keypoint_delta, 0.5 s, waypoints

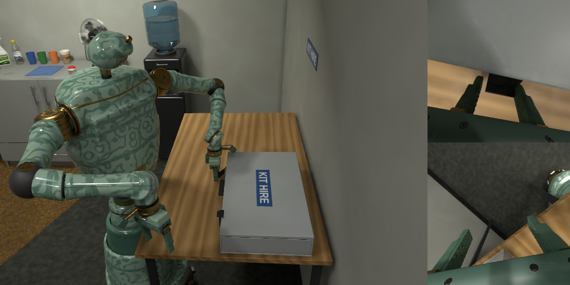R -202 782 730, 11 99 -8, -77 14 62, 90. L -32 969 1310, 1 100 -1, -8 -1 -100, 50. Base. Camera 997, -2 52 86, 100 5 0

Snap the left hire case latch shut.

R500500500 L501500500500500505499500493 B500500500
